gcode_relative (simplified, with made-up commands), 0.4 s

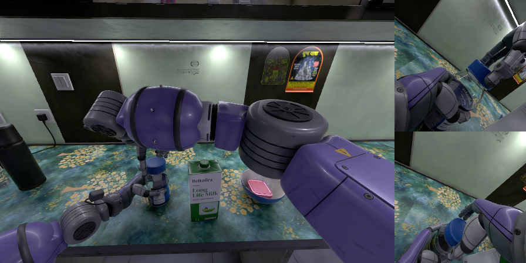R 565 127 967, 3 -1 -100, 92 -39 3, 82, tips 14 -2 124, 24 95 126, 6 96 125, -10 40 65. L 568 110 875, 20 -96 -20, -98 -20 0, 55, tips 16 -13 123, 21 -84 125, 5 -81 125, -13 -88 121. Camera 208 -2 1231, 92 -2 -40, -3 -100 0

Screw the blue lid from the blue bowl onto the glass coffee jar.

T1 G91 G1 X0.0 Y-1.1 Z31.4 A0.0 B0.0 C0.0 S82.4
T2 G91 G1 X0.0 Y0.0 Z0.0 A0.0 B0.0 C0.0 S40.2
